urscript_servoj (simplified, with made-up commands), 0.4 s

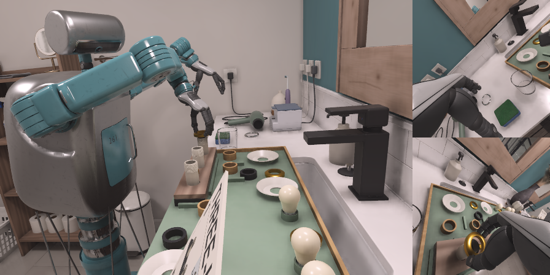R joints 121 -11 -99 91 89 -108 143, 426 54 132, 0 0 -100, 69 -72 0, 51, tips 15 12 125, 24 79 125, 7 79 125. L joints 124 81 -83 129 -95 87 -132, 428 333 227, 0 0 -100, -100 0 0, 96, tips 15 12 123, 21 -106 124, 4 -106 125. Torso joints 253. Base. Camera 567 -836 368, -14 95 -28, 99 11 -9
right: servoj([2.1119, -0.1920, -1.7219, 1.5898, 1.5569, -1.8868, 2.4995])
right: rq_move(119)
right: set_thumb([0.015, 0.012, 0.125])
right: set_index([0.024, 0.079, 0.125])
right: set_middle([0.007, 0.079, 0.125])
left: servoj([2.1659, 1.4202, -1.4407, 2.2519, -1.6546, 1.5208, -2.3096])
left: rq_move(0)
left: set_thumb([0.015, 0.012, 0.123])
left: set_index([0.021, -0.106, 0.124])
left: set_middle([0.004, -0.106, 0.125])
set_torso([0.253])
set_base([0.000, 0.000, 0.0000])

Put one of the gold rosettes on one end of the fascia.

right: servoj([2.0767, -0.1824, -1.7398, 1.5980, 1.5425, -1.8629, 2.5045])
right: rq_move(157)
right: set_thumb([0.016, 0.027, 0.123])
right: set_index([0.023, 0.072, 0.125])
right: set_middle([0.007, 0.072, 0.124])
